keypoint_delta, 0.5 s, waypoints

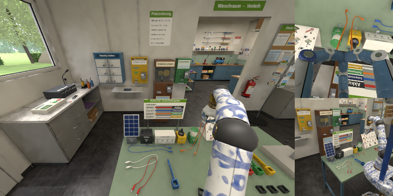R 408 455 541, 5 98 20, -93 -2 37, 0, tips 0 -8 133, 6 5 133, -8 3 133. Base. Camera 1608, 0 45 90, 100 0 0

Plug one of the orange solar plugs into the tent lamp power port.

R506604355491503482499503480t500508494i490493492m511495492 B500500500
